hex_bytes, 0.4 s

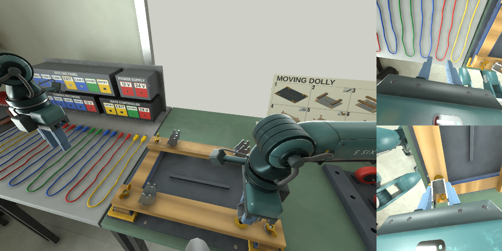R 131 359 169, 0 100 1, 22 -1 98, 33. L -361 302 320, 0 100 0, 95 1 -30, 34. Base. Camera 468, 0 60 80, 100 0 0

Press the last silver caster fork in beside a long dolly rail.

8197F682A800800800FF1800800800800800800B08800800800
